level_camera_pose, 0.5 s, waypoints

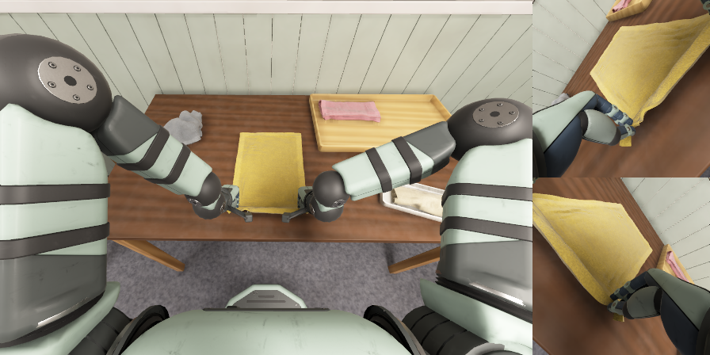R 113 566 277, 0 100 -7, -5 7 100, 0, tips 13 32 106, 18 46 106, 1 44 106, -10 39 102. L -100 567 282, 1 100 -7, -12 -6 -99, 0, tips 13 -30 105, 18 -42 106, 6 -43 105, -11 -38 103. Base. Head 0 55. Camera 624, 0 82 57, 100 0 0
R528642319500600493495507600000t500500500i500500500m500500500r500500500 L475642321501600493488494401000t500500500i500500500m500500500r500500500 B500500500 E500500

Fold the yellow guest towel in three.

R528635326500599487495513599000t505538478i497476489m503489494 L475635328500599487488487402000t505464480i498521489m498509495r500499500
